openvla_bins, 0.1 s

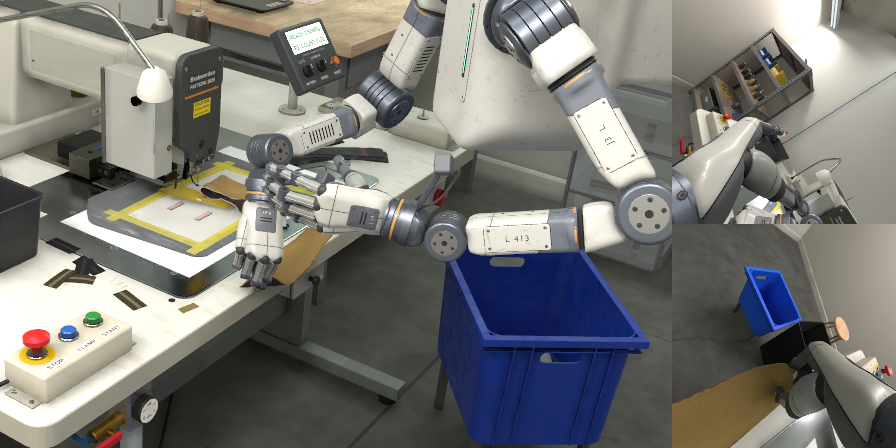R -131 99 1606, -28 80 54, 17 59 -79, 0, tips 16 37 122, 17 51 124, 6 44 70, -10 40 63, -21 39 56. L -41 -80 1361, -58 -52 63, 79 -16 59, 96, tips 15 12 123, 21 -106 124, 4 -106 125, -13 -107 122, -28 -104 102. Camera 813, 9 -89 -44

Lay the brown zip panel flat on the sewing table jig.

128 127 128 127 128 129 0 128 126 129 127 130 130 128 128 127 128 128 127 128 128 128 128 128 128 128 128 128 255 128 128 128 128 128 128 128 128 128 128 128 128 128 128 128
